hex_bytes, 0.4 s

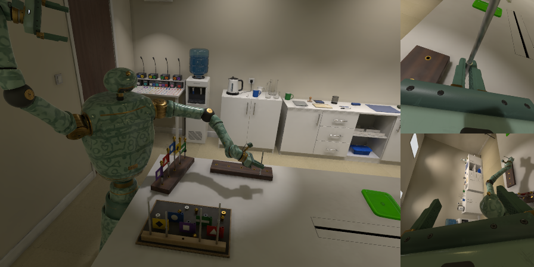R -504 7 990, 86 21 46, 9 84 -54, 110. L 399 764 1275, 90 44 -4, -4 0 -100, 8. Base. Camera 901, 1 40 92, 100 -3 0

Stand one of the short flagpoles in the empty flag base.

80080080080080080000080A4E0A628207FF7F1FFE800800800
